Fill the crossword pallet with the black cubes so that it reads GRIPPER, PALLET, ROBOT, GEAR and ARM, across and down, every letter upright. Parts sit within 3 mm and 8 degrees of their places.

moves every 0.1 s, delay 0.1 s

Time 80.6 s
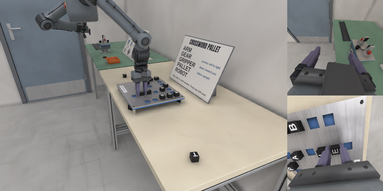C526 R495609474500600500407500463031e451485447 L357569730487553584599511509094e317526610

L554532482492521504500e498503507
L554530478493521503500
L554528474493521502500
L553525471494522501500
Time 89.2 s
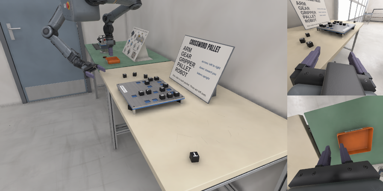C526 R423599653500600500463500593031e480494625 L421607558582518445443518420094e312547626

hold
R501500498
hold
hold
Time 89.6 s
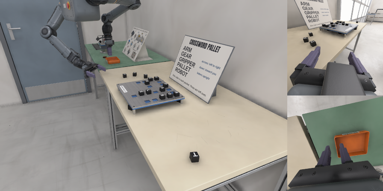C526 R423599653500600500462500593031e480494625 L421607558583517446444518419094e312547626

hold
hold
R500512500e499512497 Le504496500
R500524499e498525495
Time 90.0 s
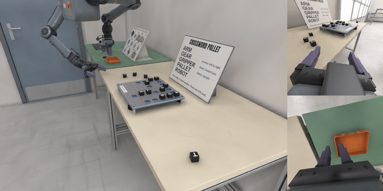C526 R423599653500600500462500593031e480496624 L421607558582518446444518419094e312547626

R500528499e497526495
R500526500e497527494
R500522500e498524493
R500518500e498517495
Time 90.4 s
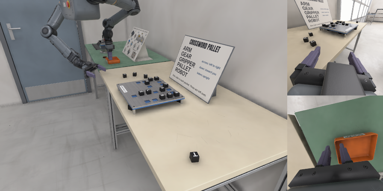C526 R423611653500600500462500593031e479508622 L421607558583518446444518419094e313546626

R500513500
R500508500
R499504500
R500501500500501500500
